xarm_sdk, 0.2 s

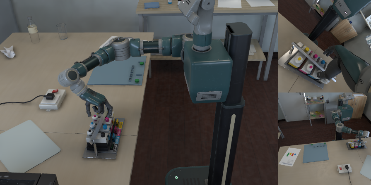R 508 46 894, 0 9 -100, -100 8 0, 72, tips 15 4 124, 23 91 126, 6 91 125, -10 40 66, -21 39 60. Base. Camera 311 1151 1768, 1 -82 -57, -100 3 -5
arm.set_servo_cartesian([507.6, 46.2, 893.6, 179.8, 4.9, -94.7])
arm.set_gripper_position(639)
arm.move_thumb(15.1, 4.1, 124.5)
arm.move_index(23.4, 91.1, 125.8)
arm.move_middle(6.0, 91.5, 125.4)
arm.move_ring(-9.9, 40.1, 65.9)
arm.move_little(-21.4, 39.0, 59.8)
base.move(0.0, 0.0, 0.0)

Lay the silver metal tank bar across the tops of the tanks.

arm.set_servo_cartesian([508.0, 45.4, 891.2, 180.0, 3.2, -98.2])
arm.set_gripper_position(443)
arm.move_thumb(15.1, 18.1, 124.5)
arm.move_index(23.4, 81.1, 125.8)
arm.move_middle(6.0, 79.5, 125.4)
arm.move_ring(-10.0, 40.1, 65.9)
arm.move_little(-20.9, 39.1, 59.1)
